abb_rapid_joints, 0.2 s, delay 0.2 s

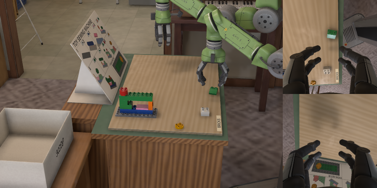R joints 43 -8 77 48 110 160 -15, 403 -494 155, 0 0 -100, 13 99 0, 50, tips 18 -33 146, 18 33 147, -18 33 146, -18 -33 146. L joints -59 -12 67 56 59 -146 89, 298 -164 90, 0 1 -100, -88 48 0, 49, tips 18 33 147, 18 -33 147, -18 -33 147, -18 33 147. Torso joints 707. Base. Camera 968 1285 891, -22 -85 -48, -97 26 -2
T_ROB_R: MoveAbsJ [42.5,-7.6,76.8,47.9,109.9,159.6,-15.0], vmax, fine, tool0;
T_ROB_R: g_MoveTo 50.3;
T_ROB_R: Set_thumb [18.3,-32.9,146.4];
T_ROB_R: Set_index [18.4,33.4,146.7];
T_ROB_R: Set_middle [-18.4,32.5,146.4];
T_ROB_R: Set_ring [-18.4,-32.7,146.5];
T_ROB_L: MoveAbsJ [-59.0,-11.8,67.2,56.2,58.6,-146.3,89.4], vmax, fine, tool0;
T_ROB_L: g_MoveTo 49.3;
T_ROB_L: Set_thumb [18.4,32.5,146.8];
T_ROB_L: Set_index [18.4,-32.8,146.7];
T_ROB_L: Set_middle [-18.4,-32.8,146.7];
T_ROB_L: Set_ring [-18.4,32.9,146.7];
Set_torso [707.1];
Set_base [0.0,0.0,0.0];

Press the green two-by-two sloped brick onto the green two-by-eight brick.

T_ROB_R: MoveAbsJ [42.3,-7.7,76.9,47.9,109.7,159.6,-14.9], vmax, fine, tool0;
T_ROB_R: g_MoveTo 50.5;
T_ROB_R: Set_thumb [18.7,-32.9,146.5];
T_ROB_R: Set_index [18.4,33.8,146.6];
T_ROB_R: Set_middle [-18.4,32.9,146.5];
T_ROB_R: Set_ring [-18.4,-32.3,146.7];
T_ROB_L: MoveAbsJ [-63.2,-7.8,61.5,56.1,54.9,-141.4,84.8], vmax, fine, tool0;
T_ROB_L: g_MoveTo 49.5;
T_ROB_L: Set_index [18.4,-33.1,146.2];
T_ROB_L: Set_middle [-18.4,-33.1,146.2];
T_ROB_L: Set_ring [-18.4,32.8,146.8];
